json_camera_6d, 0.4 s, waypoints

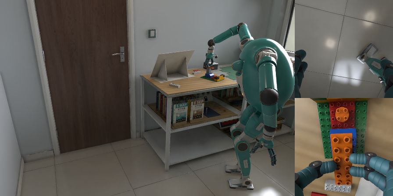R 605 -304 2294, 0 92 40, -73 27 -62, 19, tips 0 -20 129, 12 16 129, -12 16 130. L 778 397 1566, 0 92 39, -53 -33 78, 126, tips 0 75 145, 12 -74 147, -12 -74 147. Base. Camera 1480, 0 -93 -38
{"right": {"position": [0.605, -0.304, 2.294], "rotation": [0.681, 0.293, -0.671, -0.732, 0.273, -0.624], "gripper": 0.019, "thumb": [0.000, -0.020, 0.129], "index": [0.012, 0.016, 0.129], "middle": [-0.012, 0.016, 0.130]}, "left": {"position": [0.778, 0.397, 1.566], "rotation": [-0.848, 0.206, -0.489, -0.530, -0.327, 0.782], "gripper": 0.126, "thumb": [0.000, 0.075, 0.145], "index": [0.012, -0.074, 0.147], "middle": [-0.012, -0.074, 0.147]}, "base": [0.000, 0.000, 0.000]}

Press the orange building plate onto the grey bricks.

{"right": {"position": [0.606, -0.306, 2.293], "rotation": [0.681, 0.287, -0.673, -0.732, 0.266, -0.627], "gripper": 0.017, "thumb": [0.000, -0.020, 0.130], "index": [0.012, 0.016, 0.130], "middle": [-0.012, 0.016, 0.130]}, "left": {"position": [0.778, 0.396, 1.566], "rotation": [-0.848, 0.205, -0.489, -0.530, -0.328, 0.782], "gripper": 0.126, "thumb": [0.000, 0.075, 0.145], "index": [0.012, -0.074, 0.147], "middle": [-0.012, -0.074, 0.147]}, "base": [0.000, 0.000, 0.000]}
